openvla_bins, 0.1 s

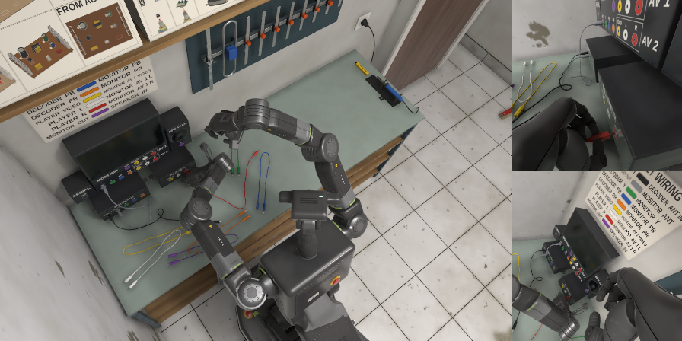R -110 -98 1246, -6 44 89, -91 -40 14, 8, tips 18 31 106, 18 64 108, 7 43 74, -10 40 66, -22 39 60. L -297 27 1732, -39 4 92, 74 -58 34, 1, tips 17 -34 107, 19 -56 108, 7 -45 63, -10 -43 56, -22 -42 51. Base. Camera 1604, 6 -44 -89

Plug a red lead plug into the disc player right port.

128 128 128 128 128 128 22 128 128 128 128 128 128 128 128 128 128 128 128 128 128 128 127 127 128 128 128 128 1 128 124 125 129 132 124 128 128 128 128 129 129 128 128 128 128 128 128
